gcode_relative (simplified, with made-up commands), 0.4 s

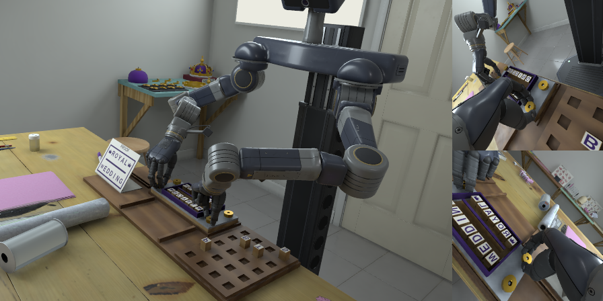R 460 -148 50, 6 2 -100, 95 32 7, 16, tips 11 32 123, 24 59 124, 7 67 126, -10 43 56, -22 42 51. L 467 94 51, -3 -5 -100, 49 87 -6, 17, tips 17 -32 123, 24 -64 126, 6 -64 124, -10 -43 56, -22 -42 51. Base. Camera 1062 742 530, -66 -69 -32, -74 66 10

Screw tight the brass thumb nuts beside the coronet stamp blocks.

T1 G91 G1 X-0.4 Y0.2 Z-0.4 A-0.2 B0.4 C-6.2 S0.0
T1 M100 (thumb) 1.3 0.1 -0.1
T2 G91 G1 X-0.3 Y-0.1 Z-0.1 A-0.3 B0.0 C-6.0 S1.6
